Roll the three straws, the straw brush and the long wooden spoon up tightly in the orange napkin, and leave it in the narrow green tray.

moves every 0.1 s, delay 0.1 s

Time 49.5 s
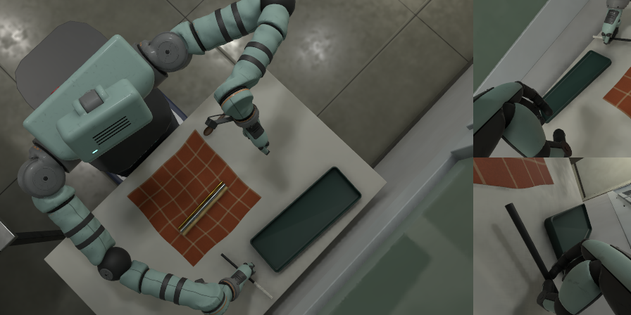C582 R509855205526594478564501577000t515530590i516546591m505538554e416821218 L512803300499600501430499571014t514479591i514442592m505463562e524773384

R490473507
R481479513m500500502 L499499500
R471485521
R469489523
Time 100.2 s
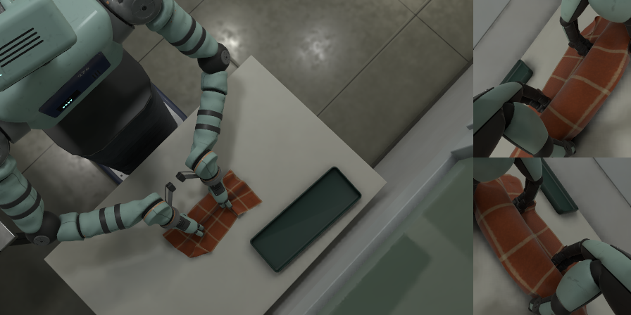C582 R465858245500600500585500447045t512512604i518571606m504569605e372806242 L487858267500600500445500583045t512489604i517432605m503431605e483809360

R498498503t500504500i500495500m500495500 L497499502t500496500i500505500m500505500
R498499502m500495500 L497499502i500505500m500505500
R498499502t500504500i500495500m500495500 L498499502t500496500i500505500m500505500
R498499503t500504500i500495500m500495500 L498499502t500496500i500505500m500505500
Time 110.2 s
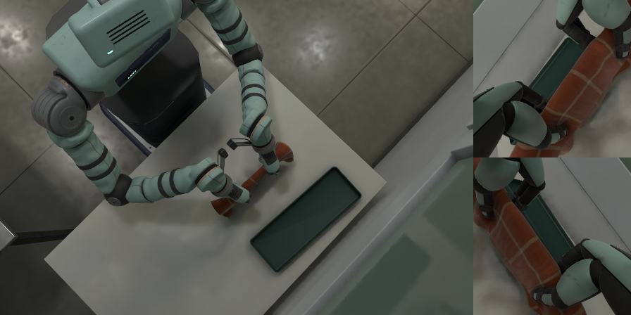C582 R503839266500600500584500446009t514522605i518546607m503542605e416826269 L523839287500600500445500583001t513469604i518454604m503457604e507832371

R500500500
hold
hold
hold
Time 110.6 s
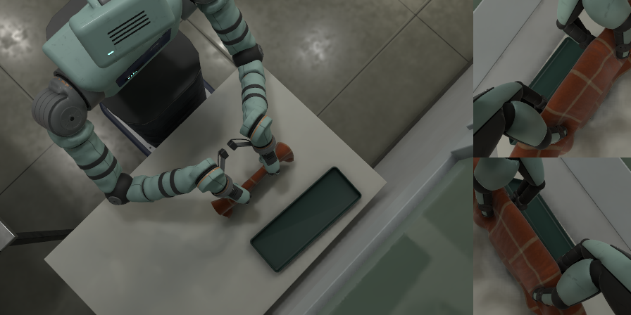C582 R503839266500600501584500446009t514522605i518546607m503542605e417827270 L523840287500600500445500583001t513469604i518454604m503457604e507832371

hold
hold
hold
hold
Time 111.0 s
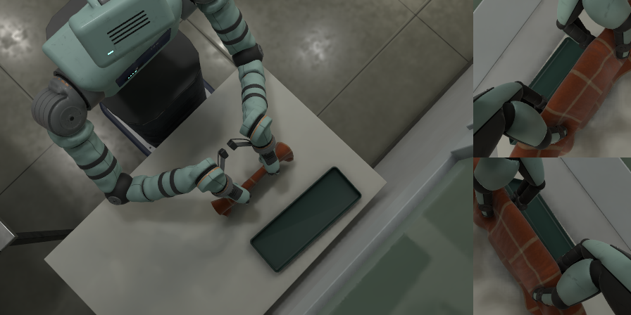C582 R503839266500600501584500446009t514522605i518546607m503542605e417827270 L523840287500600500445500583001t513469604i518454604m503457604e507832371

hold
hold
hold
hold
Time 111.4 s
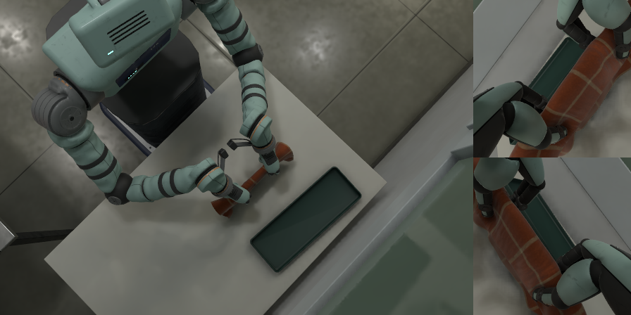C582 R503839266500600501584500446009t514522605i518546607m503542605e417827270 L523840287500600500445500583001t513469604i518455604m503457604e507832371

hold
hold
R510501498501501501500 L511501497501501501500e514492499
R522504496503502503500 L523504494503502503500e522486497
R532507494504503504500 L532506492504503504500e522483493
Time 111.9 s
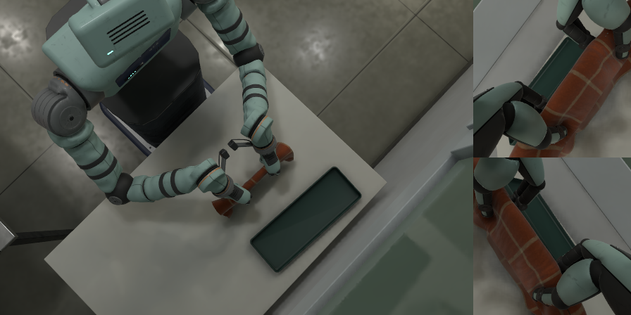C582 R504840266499600501584501446009t514522605i518546607m503542605e418827270 L525840287500600501445499584001t513470604i518455604m503457604e510831371

R536508492505503504500 L536507490504503505500
R534508489504503504500 L536507488504503505500
R531508487502503502500 L533507486503503503500
R527508484500502499500 L528507484500502500500
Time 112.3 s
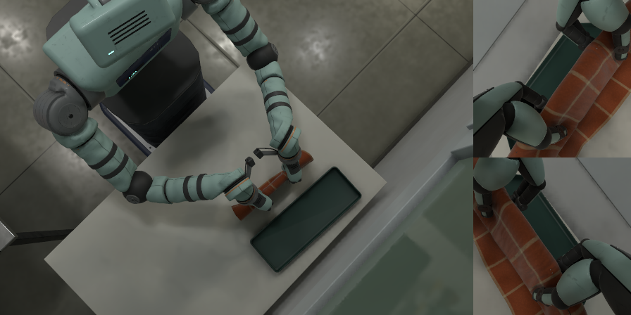C582 R519844262492599508581511442008t514522605i518546607m503542605e432819271 L540844282492599508450489586001t513469604i518455604m503457604e519823367

R522507481497500497500 L523507482497501497500
R519506480496500496500 L520507480496500496500
R517506480495500495500 L518506479495500495500
R516504481494499494500 L516504481494500494500
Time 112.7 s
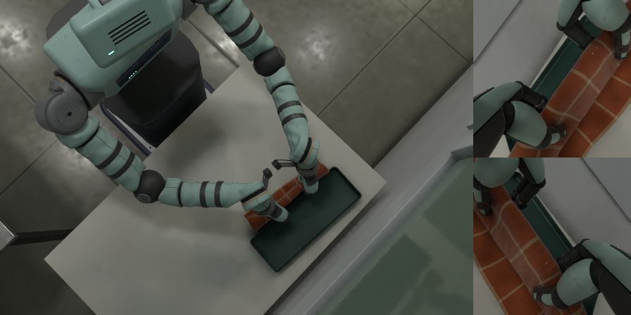C582 R530848254494600506580508440008t514522605i518546607m503542605e440812271 L552848274494600507451491587001t513469604i518455604m503457604e522816361

R514502483493499493500 L514503483493500494500
R513502484493500493500 L513502484492500493500
R513501484493500493500 L513502485492500493500
R512502485493500494500 L512502485493500494500
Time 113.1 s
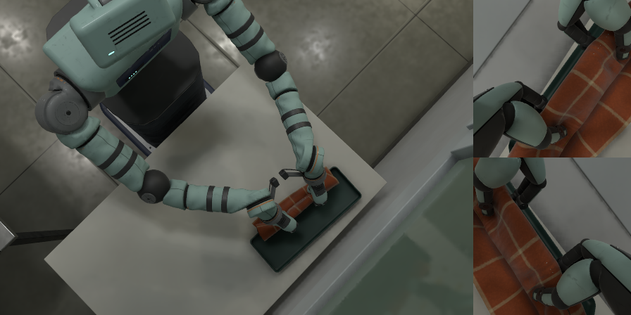C582 R538851245503600497580496441009t514522605i518546607m503542605e444808271 L560850265503600497451504587001t513469604i518455604m503457604e523812356

R511502486493500494500 L511501486493500494500
R510502488493500494500 L510502488493500494500
R509501489494500494500 L509502489494500495500
R508502489495500495500 L509502489495500495500
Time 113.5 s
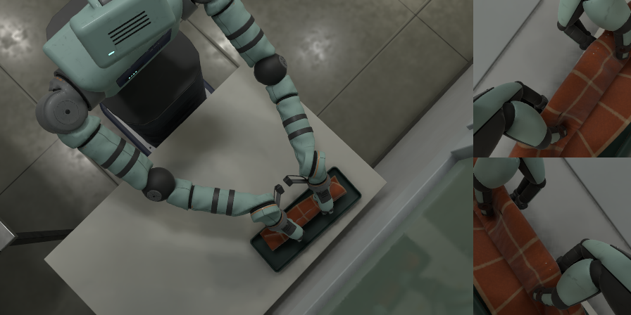C582 R545853238512598486579482441009t514522605i518546607m503542605e448803273 L566853257512598486452518586001t513469604i518455604m503457604e522807351

R508501490495499496500 L508501490495500495500
R504500495497499497500 L504500495
hold
hold
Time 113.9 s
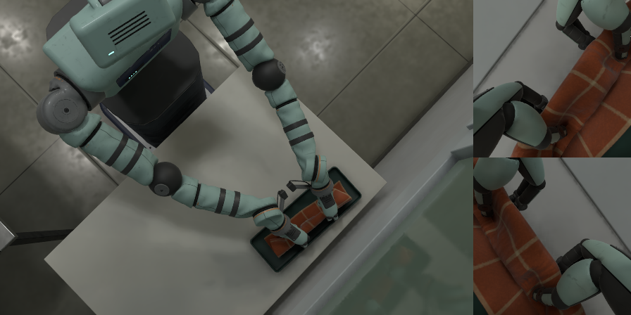C582 R548854234517597481578475443009t514522605i518546607m503542605e452800275 L570854253517597481453525585001t513469604i518455604m503457604e521804347

hold
hold
L498497502
L498497503
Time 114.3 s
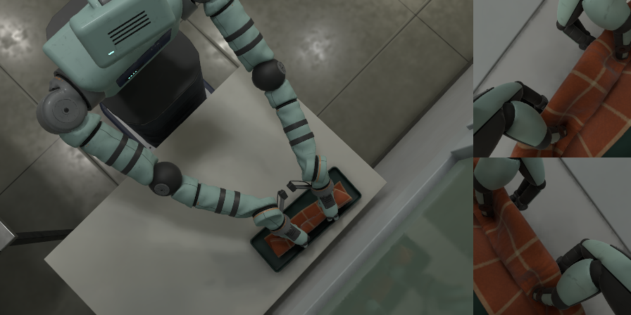C582 R548854234517597481578475443009t514522605i518546607m503542605e452800275 L570854253517597481453525585001t513469604i518455604m503457604e521804347

L497496503
L497496503
hold
hold
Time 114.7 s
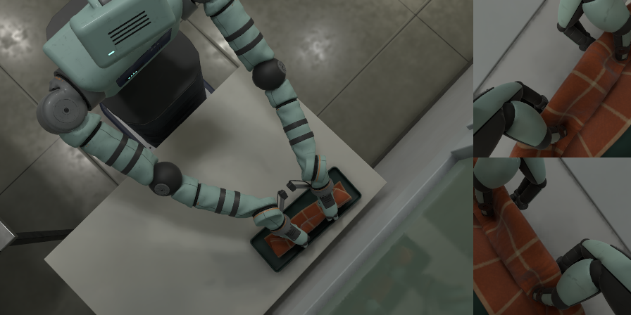C582 R548854234517597481578475443009t514522605i518546607m503542606e452800275 L570853254517597481453525585001t513469604i518454604m503457604e521804348

R494499504497500498500 L496499505497500498500
R491500508495500497500 L492501508495500496500e504516517
R490501509496500496500 L491501509496500496500
R492500509496500496500 L492500509496500497500
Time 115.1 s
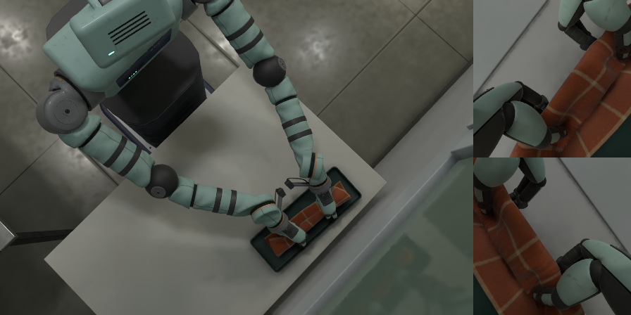C582 R547854235519595477577471444009t515522605i518546607m503542606e448805273 L569854255520595477454530584001t513469604i518454604m503457604e522809353

R492500508496500497500e490509497 L492500508496500497500
R493500507497500497500 L493500508497500497500
R495500505
hold
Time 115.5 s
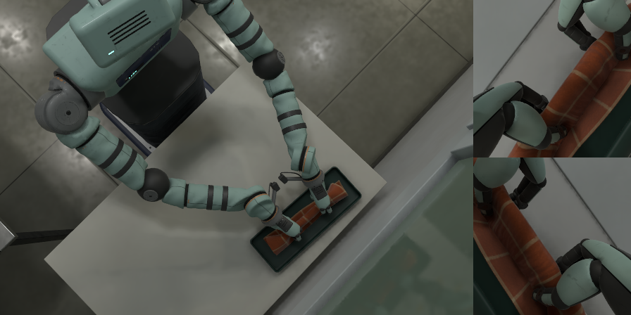C582 R544855238525593472575464445009t515522605i518546606m503542606e442810272 L566855258525593473455536582001t513469604i518454604m503457604e521816360

hold
hold
hold
hold
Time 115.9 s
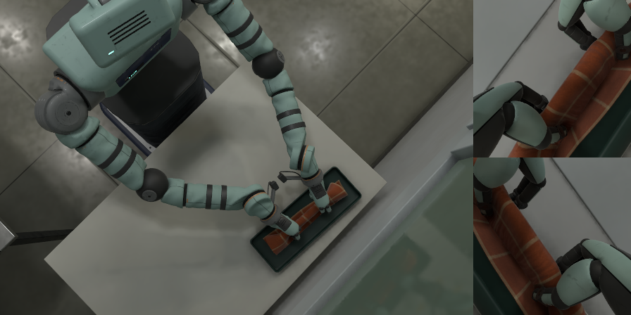C582 R544855238525593472575463445009t515522605i518546606m503542606e442811272 L566855258525593472455536582001t513469604i518454604m503457604e521816360

hold
L500499500
hold
L499498501
